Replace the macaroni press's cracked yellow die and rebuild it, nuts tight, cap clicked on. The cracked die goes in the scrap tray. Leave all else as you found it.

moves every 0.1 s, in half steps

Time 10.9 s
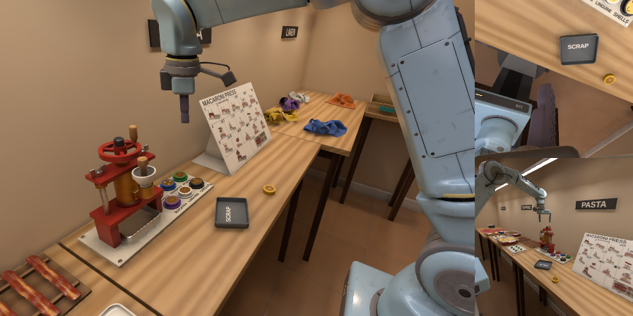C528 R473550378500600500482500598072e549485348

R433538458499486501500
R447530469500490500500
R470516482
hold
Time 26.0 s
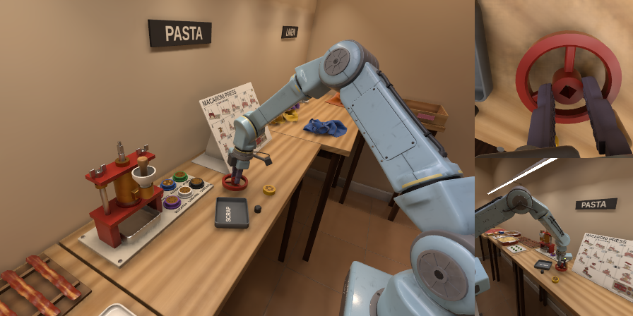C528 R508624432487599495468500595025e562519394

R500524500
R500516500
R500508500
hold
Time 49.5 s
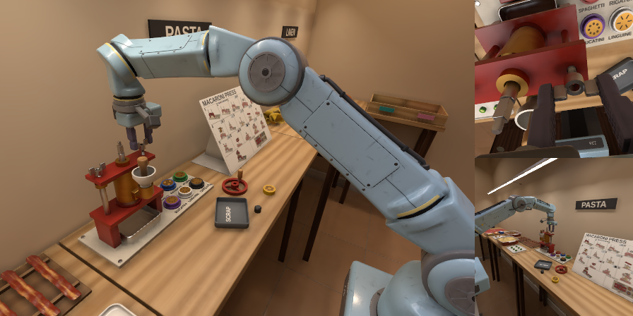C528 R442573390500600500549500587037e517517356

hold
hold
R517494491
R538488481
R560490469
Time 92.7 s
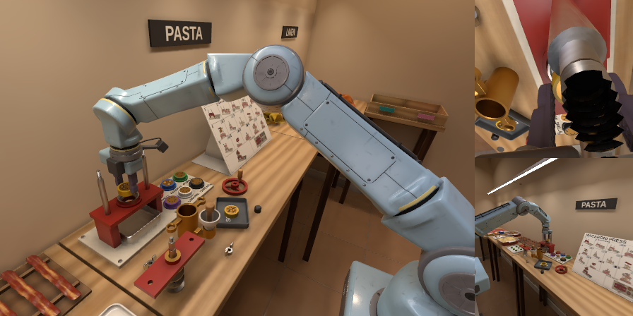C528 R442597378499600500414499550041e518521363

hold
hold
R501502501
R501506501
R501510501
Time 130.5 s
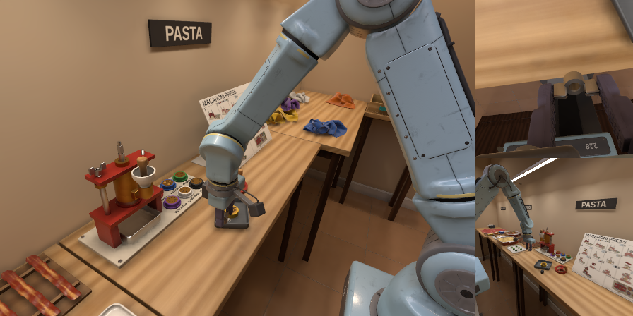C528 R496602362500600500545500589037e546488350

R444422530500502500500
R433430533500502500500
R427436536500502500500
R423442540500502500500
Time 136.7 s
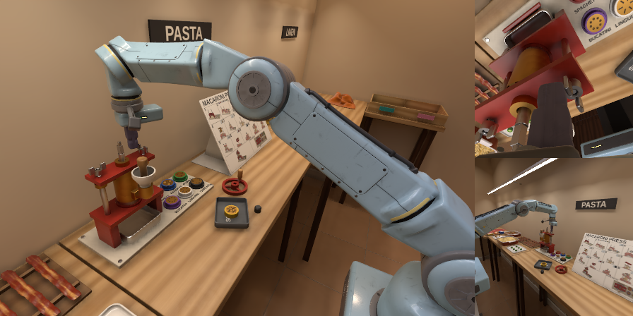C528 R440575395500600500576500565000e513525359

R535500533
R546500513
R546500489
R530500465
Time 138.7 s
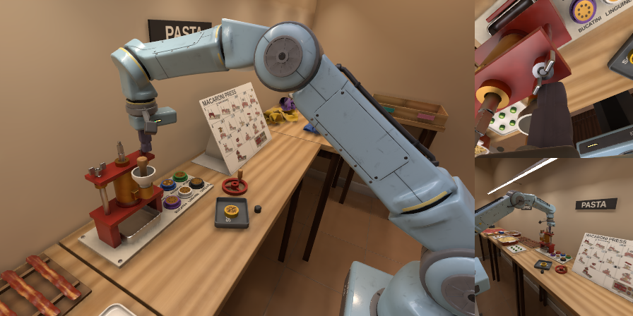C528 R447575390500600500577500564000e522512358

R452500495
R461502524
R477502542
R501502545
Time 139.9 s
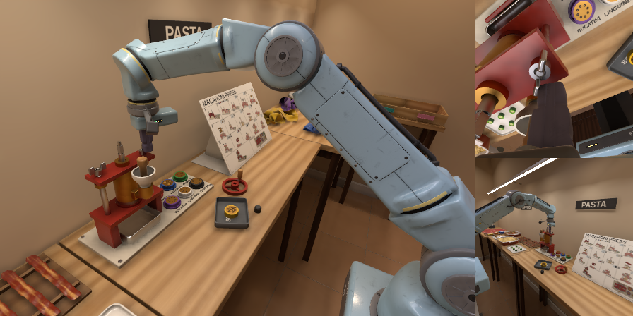C528 R448575391500600500577500564000e522512358

R452500487
R455502515
R468502536
R494502547
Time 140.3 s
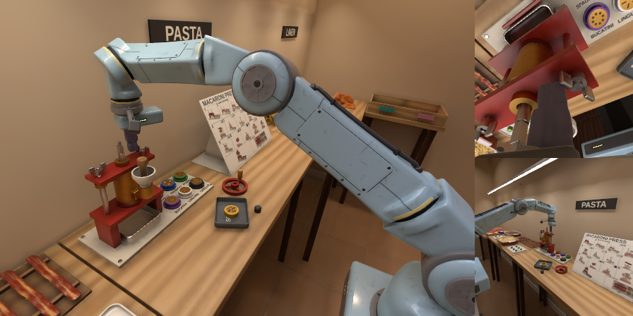C528 R440575392500600500576500564000e513523358

R515502545
R535500533
R546500516
R546498489
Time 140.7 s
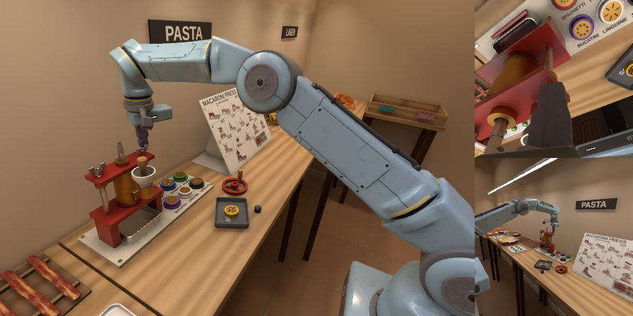C528 R446576399500600500576500564000e518520361

R535498467
R512500453
R490500452e501486484
R478502465
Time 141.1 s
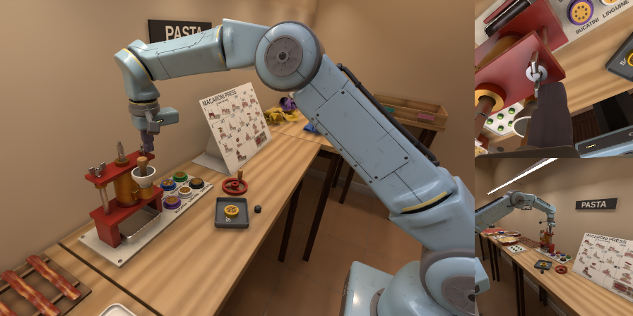C528 R449576392500600500577500564000e523512358

R474500481
R473500494
R472502501
R473500508
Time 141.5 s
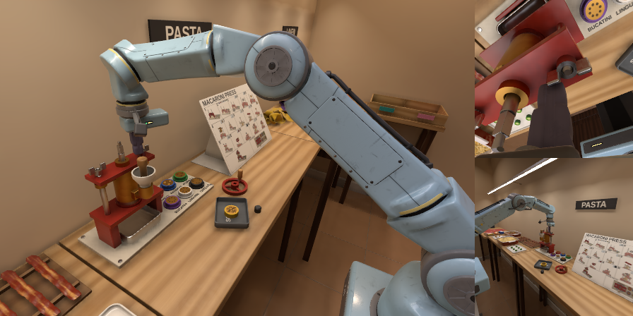C528 R444576389500600500577500564000e518516357

R475500515
R482502516
R485502513
hold
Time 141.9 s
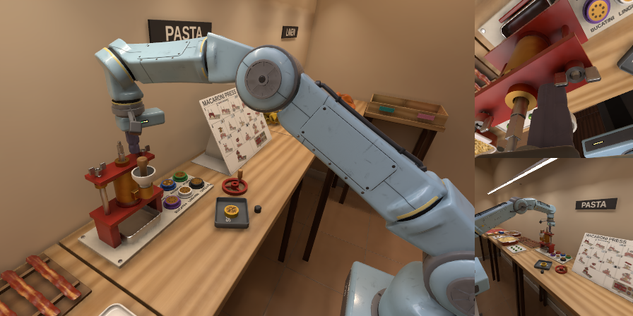C528 R442575389502600499577500564000e515520357

R486502512
R490502510
R507502504
R527498498
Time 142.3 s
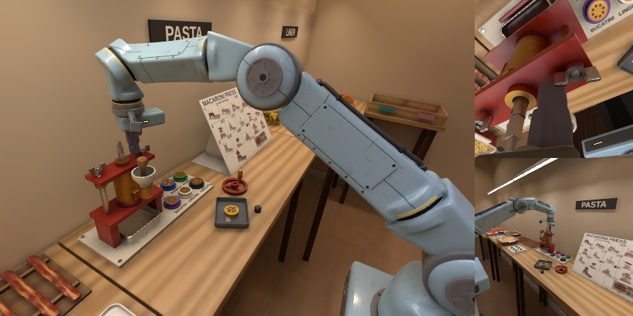C528 R442576389501600499577500564000e517518357

R528484497
R516460498
R496444493
R490434488
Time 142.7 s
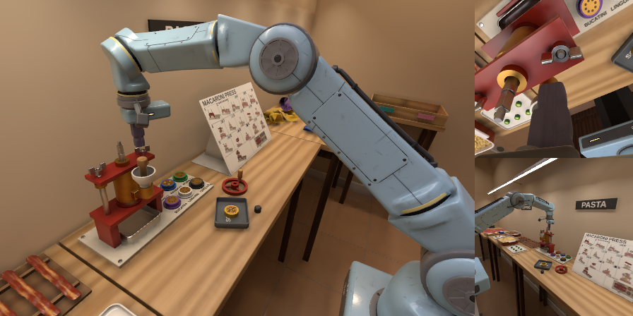C528 R445568388500600500577500564000e520512356

R480438472
R466458457
R453482439
R449502429
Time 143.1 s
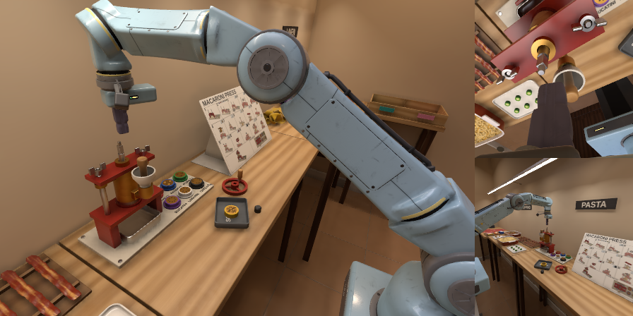C528 R439559379500600500576500564000e515515350

R450526430
R459542444
R475548468
R488544486
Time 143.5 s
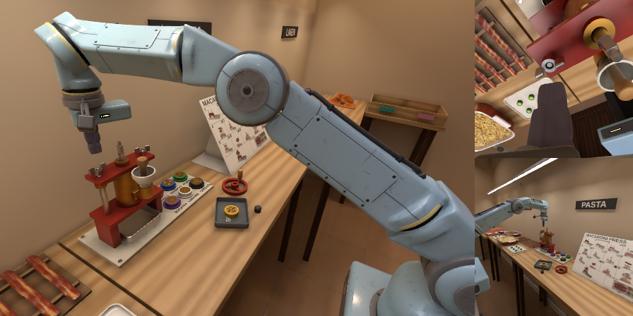C528 R430566367500600500576500565000e508521344

R497528494
hold
hold
hold
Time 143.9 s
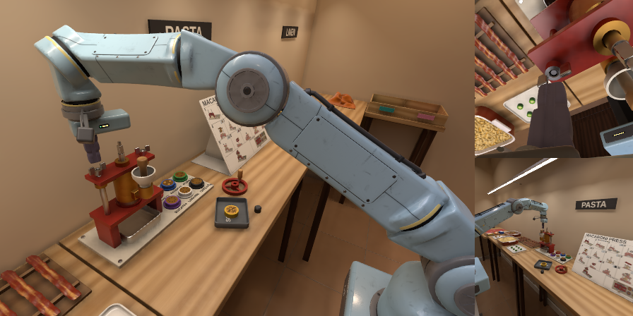C528 R430570366500600500576500564000e508521344

R515506493
R528512482
R526516484e527464506
R508522491
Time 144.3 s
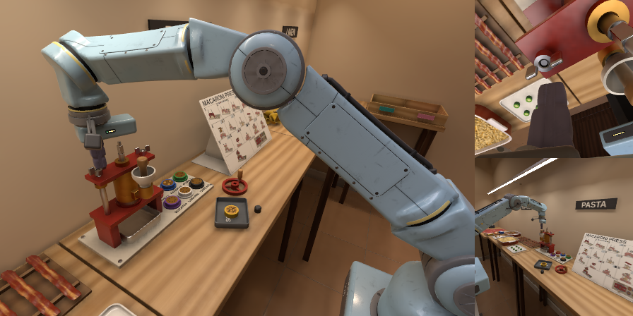C528 R434572364500600500577500564000e513514344

R483518489
R467506482
R459502494
R456502514
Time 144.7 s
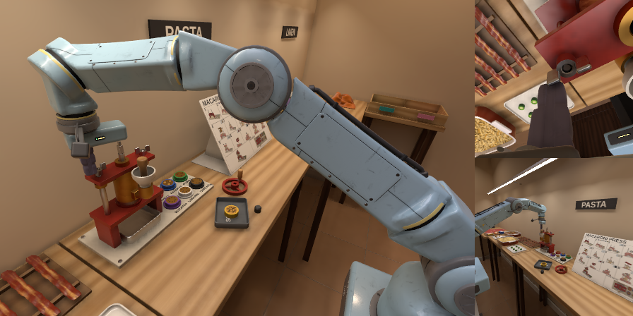C528 R428574362500600500576500564000e508521343

R470502532
R488502544
R514500546
R531500537
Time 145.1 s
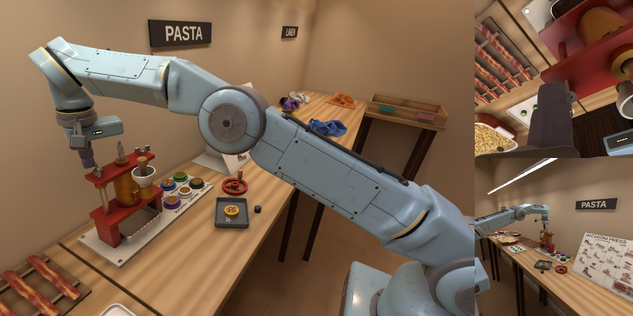C528 R425575369500600500576500565000e503532345

R543500519
R548500496
R536498471
R519498454
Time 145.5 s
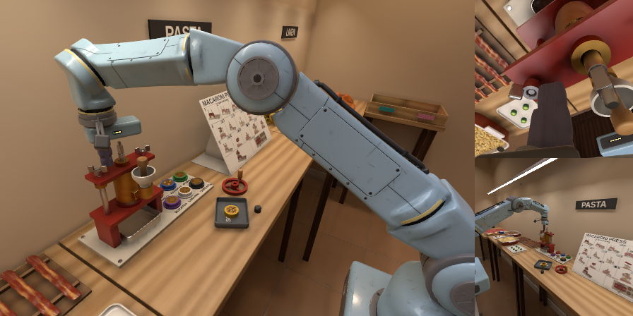C528 R434575370500600500577500564000e513517347

R495500451
R474500458
R457500478
R450502500
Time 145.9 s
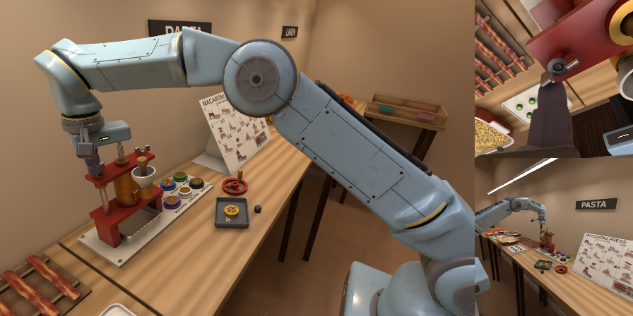C528 R430574362500600500576500564000e509519343

R461502524
R477502542
R501502548
R524502542
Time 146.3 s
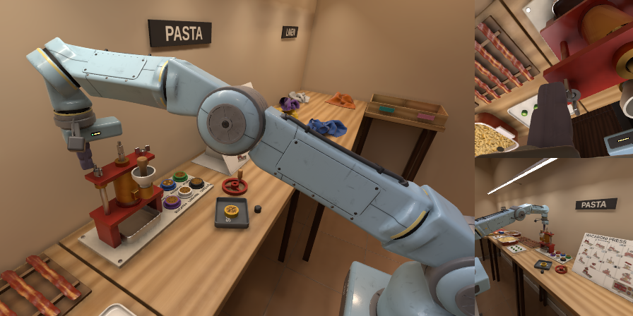C528 R425575368500600500576500565000e503532344

R540498525
R548498507
R541500481
R527500460e531448494
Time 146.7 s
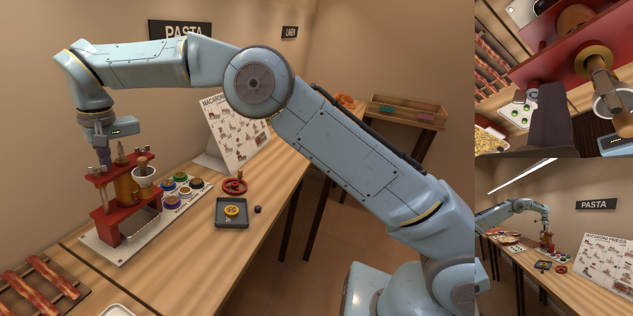C528 R433575371500600500577500564000e512518347

R503500450
R482498455
R463502470
R450502488
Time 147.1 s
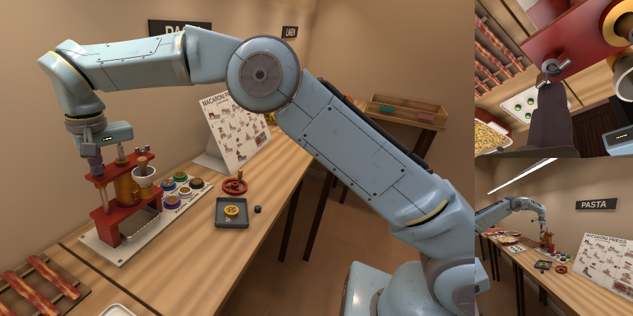C528 R431575362500600500577500564000e510518344

R455502515
R471502536
R494502547
R517502546
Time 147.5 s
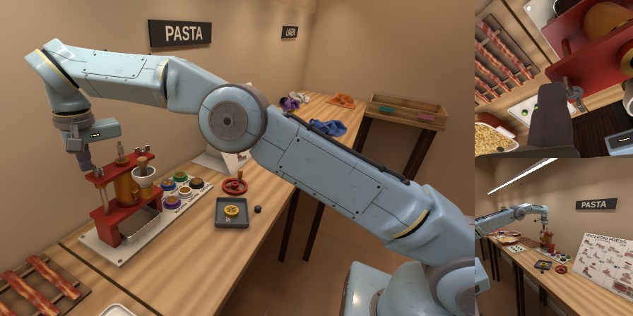C528 R424575368500600500576500565000e502532344

R536498532
R546498516
R544500489
R533500465
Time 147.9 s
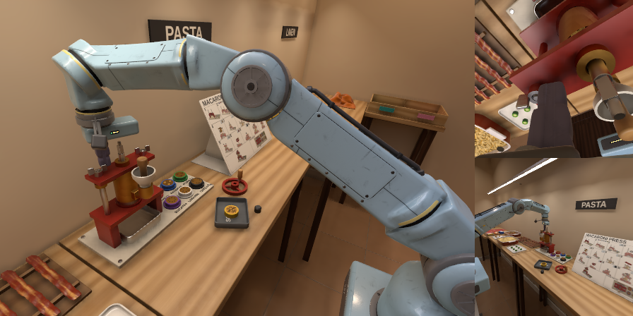C528 R433575371500600500577500564000e511519348

R513500452
R490498452
R467500465
R453502483
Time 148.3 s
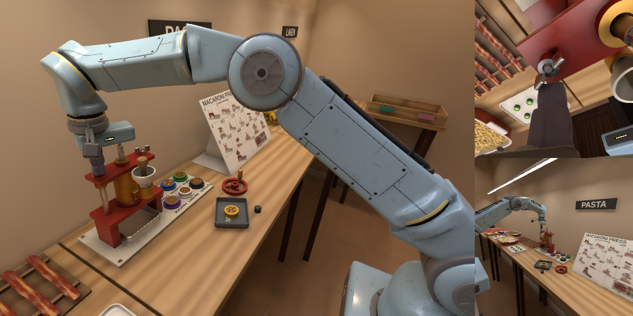C528 R432575362500600500577500564000e511517344

R455502507
R465502528
R484502540
R505502547
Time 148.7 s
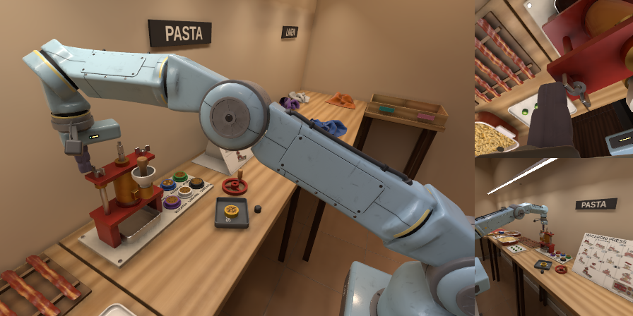C528 R424576366500600500576500565000e503531343

R525500540
R540498527
R547498503
R542498476
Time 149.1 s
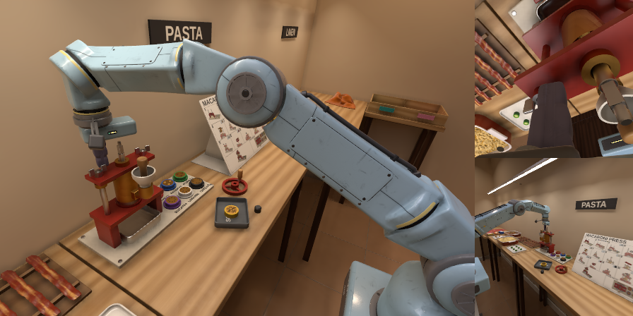C528 R431576372500600500576500564000e510521348

R525500460e528454494
R503500450e507480487
R485500458
R477500472
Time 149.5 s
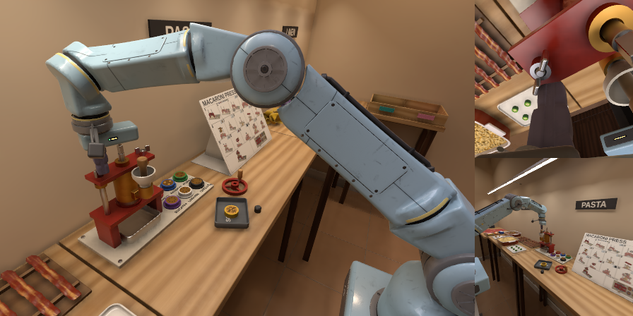C528 R433575364500600500577500564000e513515345

R474500486
R473500496
R473502502
R472502509
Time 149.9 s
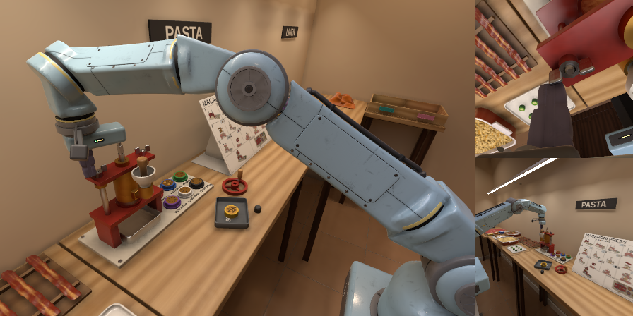C528 R428575361500600500576500564000e507522343

R478502515
R485502513501500501500
hold
hold
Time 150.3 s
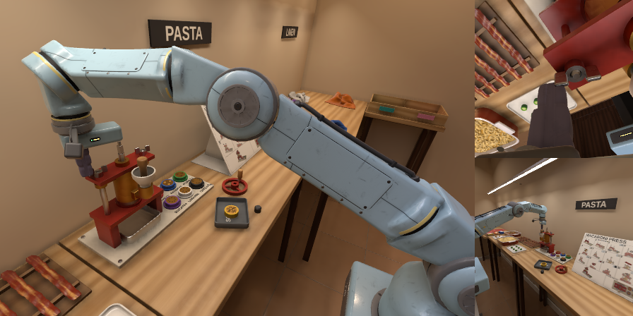C528 R427575362502600499577499564000e505527343

R507502504
R524498498
R525480499503498503500
R514458500501496501500
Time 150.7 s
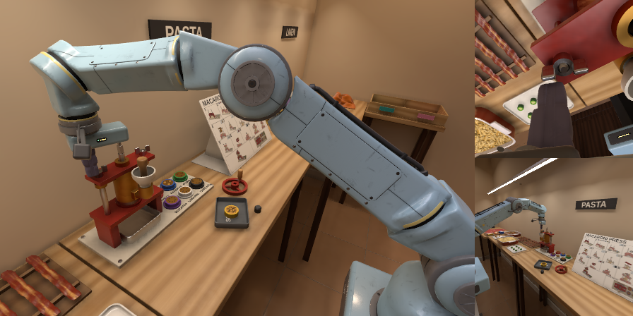C528 R430574362500600500577500564000e510518343

R512454508501492501500
R523458519500486503536
R548466537500480503500
R566482552500476503500
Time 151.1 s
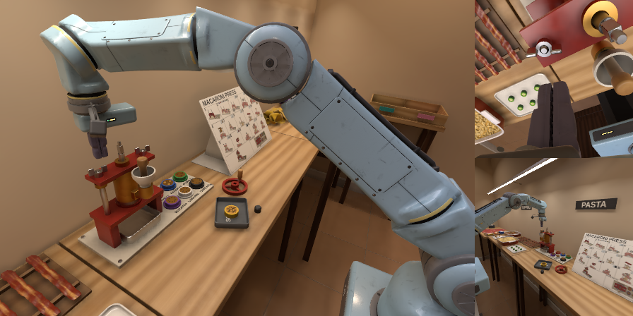C528 R436565366499600500570501572006e516511345

R575498563500476503500
R579508565500474503500
R581516566501474501500
R579518565501474501500e566468541
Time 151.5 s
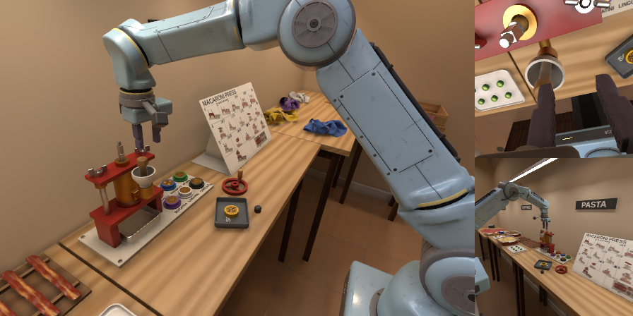C528 R453566380497600500555502584036e531500353

R579522565500474503500e566474541
R579526565500474503500e562480537
R578526563502474504500
R576528565502474504500
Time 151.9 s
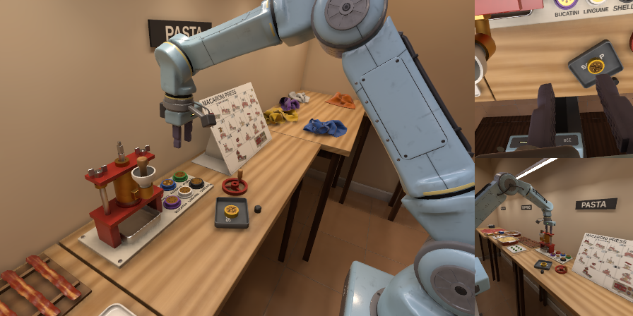C528 R470572394494600500537502593036e544495361

R576532565500474503500
R576534562500474503500
R576536562500474503500
R575536560500474503500
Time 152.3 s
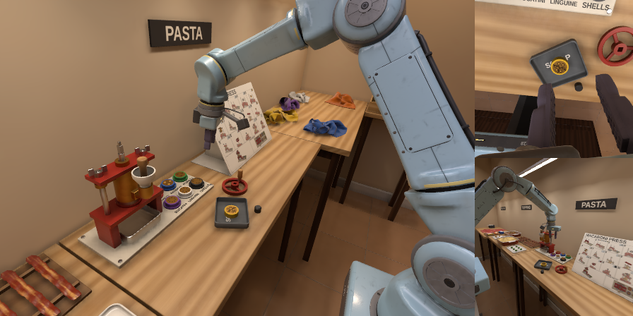C528 R487579408491600499518502598036e555495369

R574542562500474503500
R572542561502474504500
R572546558502474504500
R569550558500474503500
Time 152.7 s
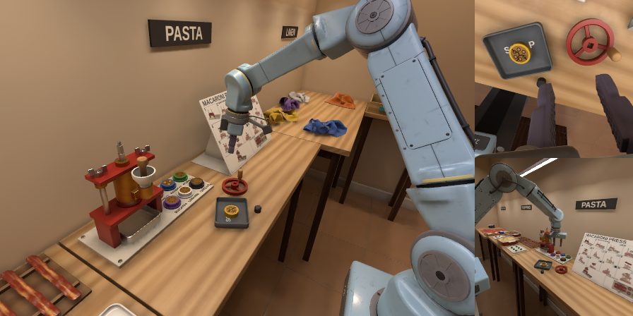C528 R503588421489599498498502600036e566498378

R566558555501474501500e546536550
R563566552503474503500e545540551
R555574544502476504500
R538578533500478503500
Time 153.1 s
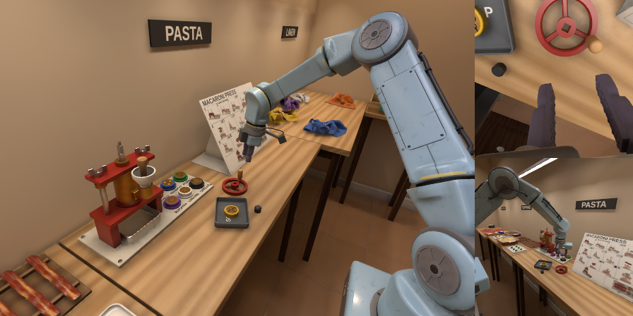C528 R517602432488599497478501598036e575507389

R520570519500480503500
R509552508501486501500
R503526500501494501500
R499508499500498500500
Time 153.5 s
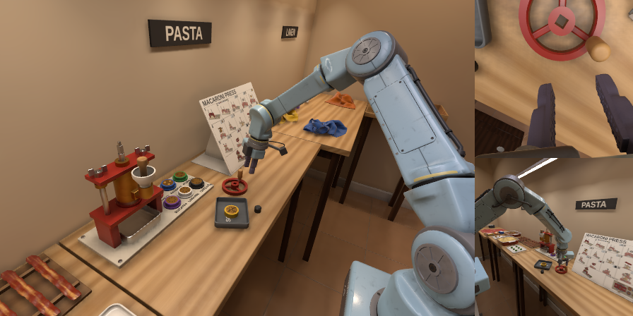C528 R520614434487599496468500595036e576514394

R500500500
hold
R499498499
R483488495500498500500
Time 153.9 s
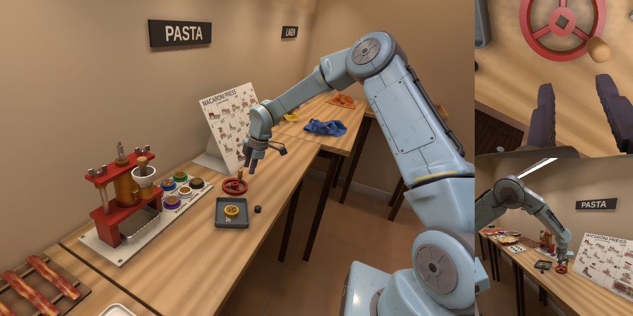C528 R520614434487599495468500595036e576514394

R467478488500496500500
R459484485500496500500
R459500485500496500500
R466530489500494500500
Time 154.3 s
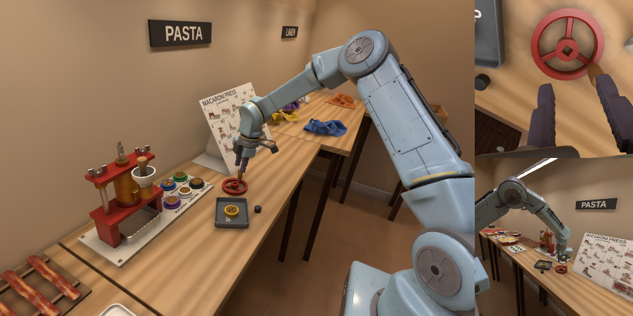C528 R511612431487599495464500593036e571513393

R477556495500494500500
R490566499500496500500
R497560500
R499544499501498501500
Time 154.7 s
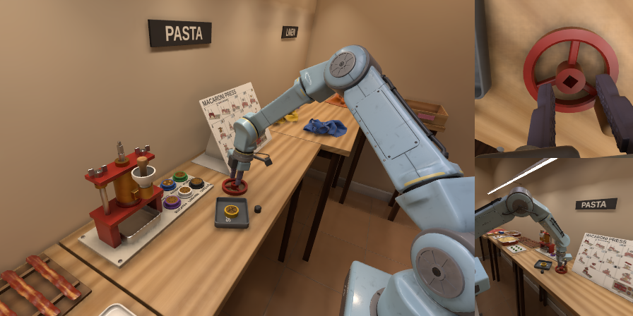C528 R509625431488599495462500592036e567521397

R500530500
R499514504
R499504507
R497498506
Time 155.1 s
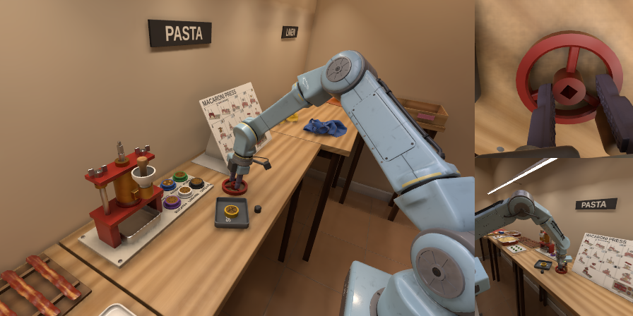C528 R508628432487599495461500592036e566524398

hold
hold
R500500500500500500464
hold
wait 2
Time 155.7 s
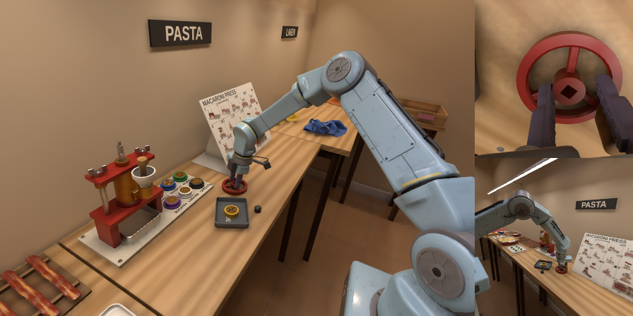C528 R508628432487599495461500592033e566524398

hold
hold
hold
hold
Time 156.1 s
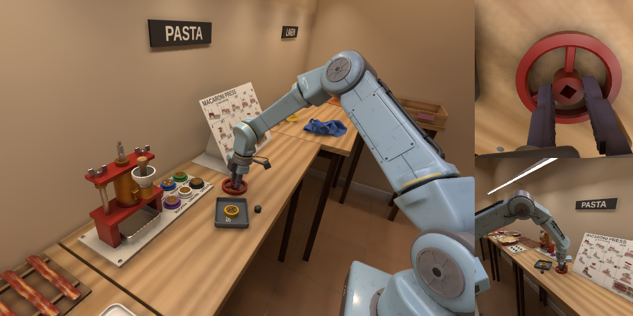C528 R508628432487599495461500592025e566524398

hold
hold
R500480500
R497454497
R484428488500502500500
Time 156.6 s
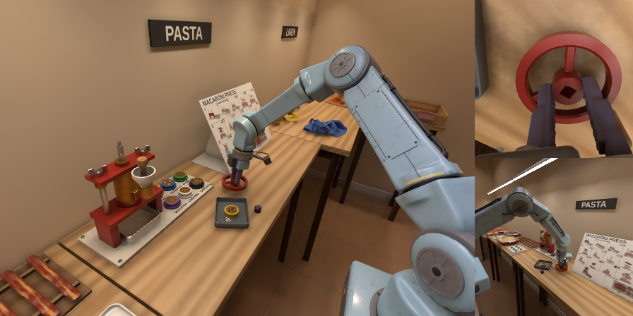C528 R508621431487599495462500592025e566521397

R471416475
R455412466
R447414457500502500500
R439422453e477464464
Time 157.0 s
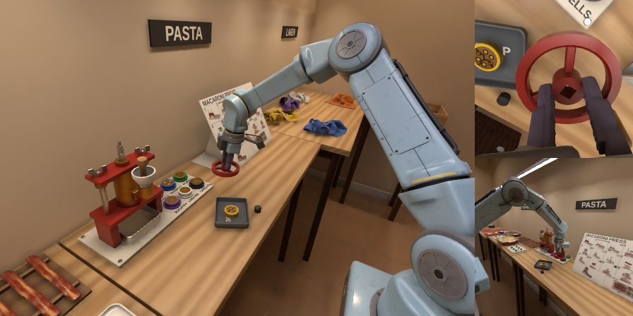C528 R498603424487599495463500593025e563511389

R437424451
R437428451500502500500
R435428449
R434430448
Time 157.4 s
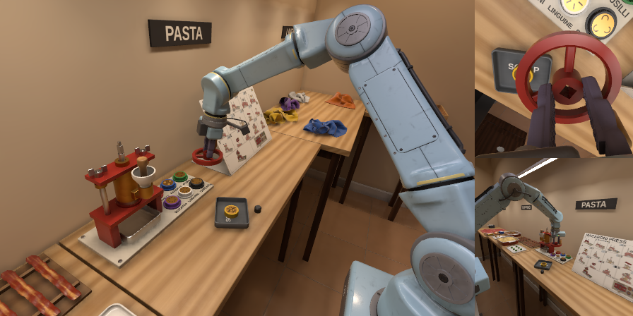C528 R483587413487599495464500593025e557504380

R431432448500502500500
R431434448
R431436448500502500500
R431438445
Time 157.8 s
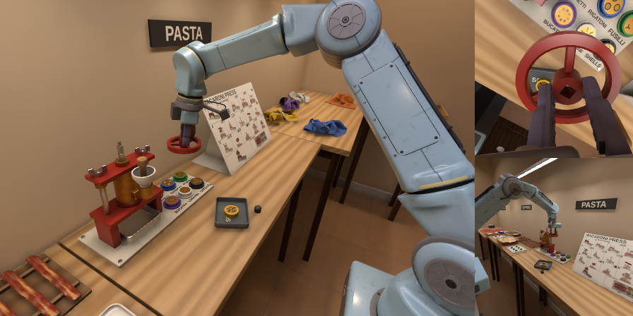C528 R468573401487599495465500594025e548501372

R428438445500502500500
R428440445
R427444444500502500500
R425450442
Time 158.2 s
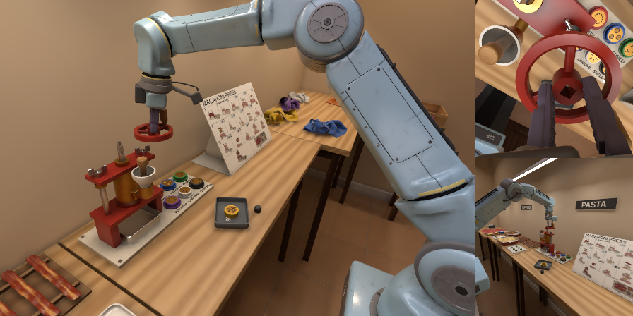C528 R452560389487599495466500594025e537502364

R427456444500502500500
R434474451
R445494459
R467518474
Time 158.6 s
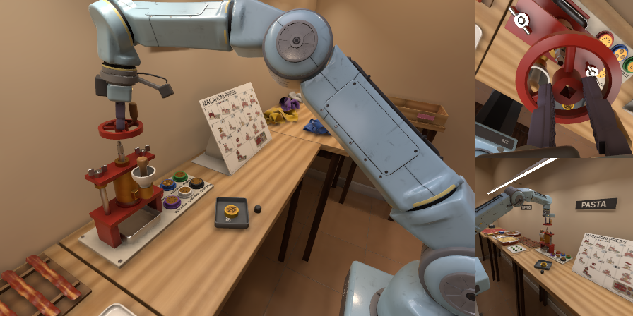C528 R439556379487599496467500594025e524509357

R484532488500502500500
R496524499
hold
R501498499
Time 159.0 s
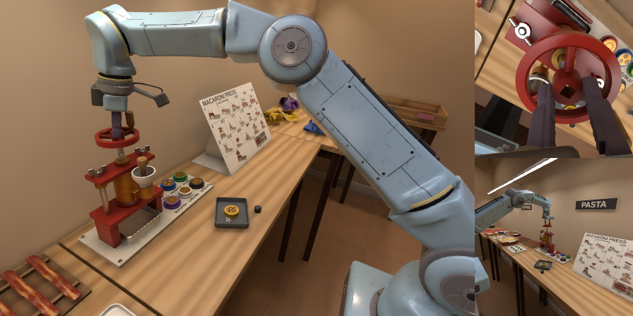C528 R438560378487599496468500595025e523510357

hold
R500500500
R500504500
R501508499
